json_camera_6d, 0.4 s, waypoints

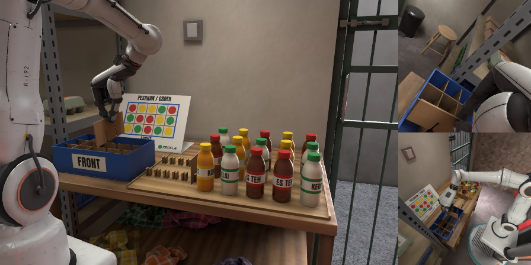R -303 -53 983, -5 94 33, -92 -17 36, 0, tips 22 57 176, 25 75 178, 9 64 89, -15 61 79, -31 59 72. Camera 379, 0 -97 -25
{"arm": {"position": [-0.303, -0.053, 0.983], "rotation": [-0.397, 0.290, -0.871, -0.917, -0.173, 0.360], "gripper": 0.000, "thumb": [0.022, 0.057, 0.176], "index": [0.025, 0.075, 0.178], "middle": [0.009, 0.064, 0.089], "ring": [-0.015, 0.061, 0.079], "little": [-0.031, 0.059, 0.072]}}

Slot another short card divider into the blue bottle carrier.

{"arm": {"position": [-0.304, -0.042, 0.987], "rotation": [-0.430, 0.295, -0.853, -0.901, -0.205, 0.383], "gripper": 0.000, "thumb": [0.026, 0.072, 0.171], "index": [0.027, 0.060, 0.172], "middle": [0.009, 0.064, 0.089], "ring": [-0.014, 0.060, 0.080], "little": [-0.031, 0.059, 0.072]}}
